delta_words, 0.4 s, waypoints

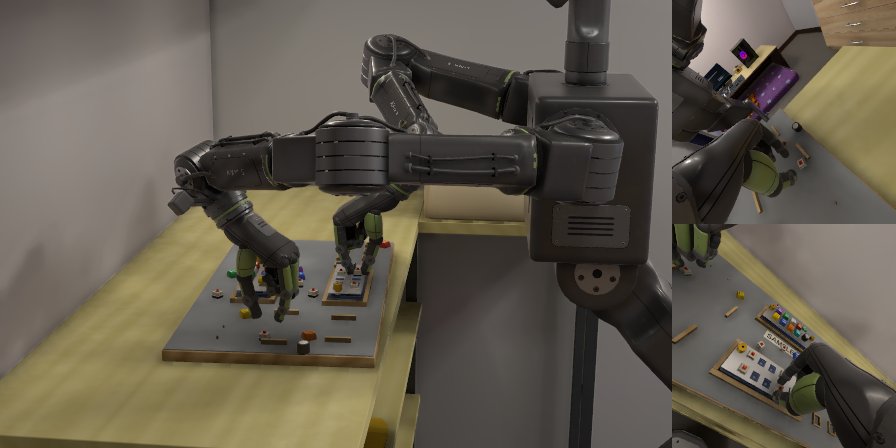R 32 529 1729, 0 100 1, -99 0 13, 2, tips 15 34 125, 16 57 126, 7 45 64, -10 42 57, -22 41 52. L -97 523 1497, 0 100 0, -93 0 36, 10, tips 15 -29 124, 16 -64 126, 6 -44 74, -10 -40 66, -22 -39 60. Base. Camera 581, 0 26 97, 100 0 0

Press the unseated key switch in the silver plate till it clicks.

R right 1 up 1 away 1 tipaway 0 open 9t500494500i499508500m500500501r500499501l500500501 L left 1 close 1t500500500i500500500m500500500r500500499l500500499 B500500500
